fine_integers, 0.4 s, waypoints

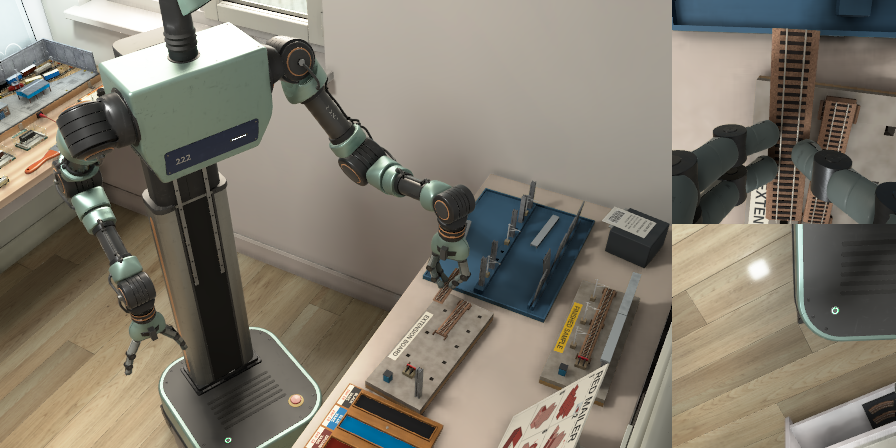R 99 -241 670, 0 0 -100, -1 100 0, 126, tips 0 -75 146, 12 74 147, -12 74 147. L 493 379 872, 0 0 -100, 92 39 0, 7, tips 0 13 146, 12 -11 147, -12 -11 147. Base. Camera 1432 -544 2139, -64 42 -64, 57 82 -4
9884,-24060,66999,140,-31376,51,12610,0,-7490,14558,1151,7364,14674,-1151,7364,14674,49279,37883,87226,17336,26195,-79,721,0,1325,14596,1152,-1104,14722,-1151,-1107,14737,0,0,0

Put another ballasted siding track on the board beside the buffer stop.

9882,-24058,66991,139,-31379,63,12610,0,-7487,14560,1151,7360,14675,-1152,7360,14675,56177,27286,85925,18003,25850,-32,0,0,-110,13934,1151,67,14240,-1151,75,14194,-7,15,-2
